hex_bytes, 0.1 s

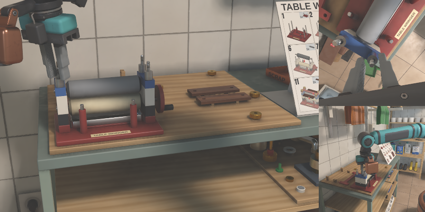R -211 233 824, 7 99 12, 87 0 -50, 24. Camera 1149, 0 35 94, 100 1 0

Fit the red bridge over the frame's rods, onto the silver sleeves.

8A87D27537EF7E488CC7F
